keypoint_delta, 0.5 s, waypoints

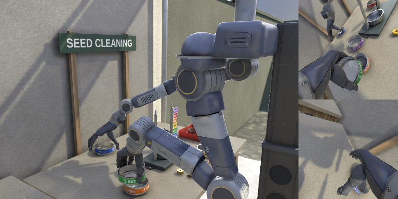R -221 500 1162, 0 100 0, -100 0 -10, 96, tips 15 -18 119, 21 113 120, 4 112 122, -13 113 118, -29 111 98. L -59 467 863, 1 100 0, 43 0 -90, 96, tips 14 9 123, 21 -104 125, 3 -101 125, -12 -98 122, -27 -96 107. Base. Camera 561, 0 21 98, 100 0 0

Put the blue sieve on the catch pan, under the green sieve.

R502501505500500499500499499t500500500i500501500m500500500r500500500l500500500 L502499505494500512506501487t499464501i499523504m501519500r501509501l500499499 B500501500
